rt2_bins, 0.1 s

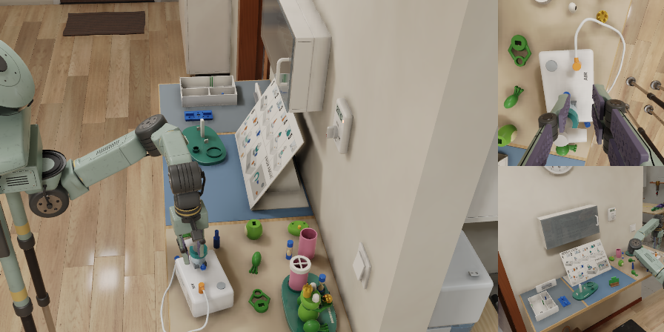R 587 -354 192, 5 0 -100, -99 -9 -5, 28. Base. Camera 423 -1437 1333, 21 76 -62, 97 -24 4

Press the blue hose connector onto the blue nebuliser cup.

0 119 147 129 126 124 121 196 128 128 128
